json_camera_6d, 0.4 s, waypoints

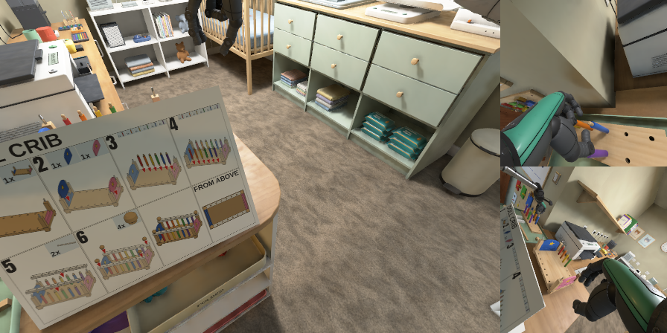R -69 -227 419, -23 60 76, -89 -45 9, 34, tips 15 22 124, 24 71 125, 6 71 125, -10 40 66, -21 39 60. L -829 51 465, 3 70 71, 92 27 -30, 16, tips 17 -25 106, 17 -69 108, 6 -44 74, -10 -41 66, -22 -39 59. Base. Head 11 34. Camera 459, -4 -70 -71
{"right": {"position": [-0.069, -0.227, 0.419], "rotation": [-0.397, 0.656, -0.642, -0.888, -0.452, 0.088], "gripper": 0.034, "thumb": [0.015, 0.022, 0.124], "index": [0.024, 0.071, 0.125], "middle": [0.006, 0.071, 0.125], "ring": [-0.010, 0.040, 0.066], "little": [-0.021, 0.039, 0.060]}, "left": {"position": [-0.829, 0.051, 0.465], "rotation": [0.397, -0.661, 0.637, 0.918, 0.266, -0.296], "gripper": 0.016, "thumb": [0.017, -0.025, 0.106], "index": [0.017, -0.069, 0.108], "middle": [0.006, -0.044, 0.074], "ring": [-0.010, -0.041, 0.066], "little": [-0.022, -0.039, 0.059]}, "base": [0.000, 0.000, 0.000], "head": [0.199, 0.599]}

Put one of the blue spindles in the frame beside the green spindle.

{"right": {"position": [-0.069, -0.227, 0.419], "rotation": [-0.397, 0.656, -0.642, -0.888, -0.452, 0.088], "gripper": 0.034, "thumb": [0.015, 0.022, 0.124], "index": [0.024, 0.071, 0.125], "middle": [0.006, 0.071, 0.125], "ring": [-0.010, 0.040, 0.066], "little": [-0.021, 0.039, 0.060]}, "left": {"position": [-0.827, 0.054, 0.472], "rotation": [0.397, -0.661, 0.637, 0.918, 0.266, -0.296], "gripper": 0.016, "thumb": [0.017, -0.024, 0.107], "index": [0.017, -0.069, 0.108], "middle": [0.006, -0.044, 0.073], "ring": [-0.010, -0.041, 0.065], "little": [-0.021, -0.039, 0.059]}, "base": [0.000, 0.000, 0.000], "head": [0.199, 0.599]}
